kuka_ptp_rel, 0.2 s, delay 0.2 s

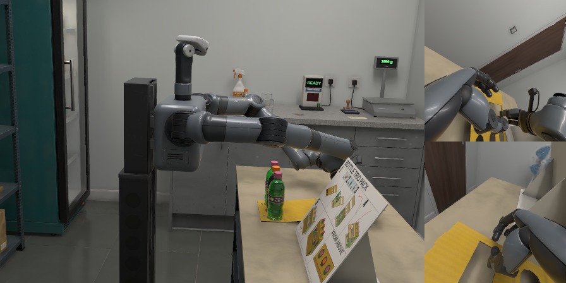R joints 89 40 -95 64 -117 84 -37, 700 -192 43, 38 2 -92, 3 -100 -1, 3, tips 18 31 108, 25 57 110, 6 45 64, -14 43 56. L joints 78 55 -107 85 62 37 126, 672 38 135, -15 -99 4, -97 16 19, 56, tips 16 -10 123, 27 -83 125, 6 -83 125, -13 -40 66. Torso joints 614. Base. Camera 251 -1788 663, -4 97 -24, 100 6 4

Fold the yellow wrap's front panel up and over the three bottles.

R: PTP_REL {A1 2.22, A2 3.28, A3 -0.63, A4 7.54, A5 -3.64, A6 0.90, A7 7.22}
R: GRIP(0.1)
L: PTP_REL {A1 -0.01, A2 -0.04, A3 -0.05, A4 -0.12, A5 -0.04, A6 0.11, A7 0.09}
L: GRIP(56.7)
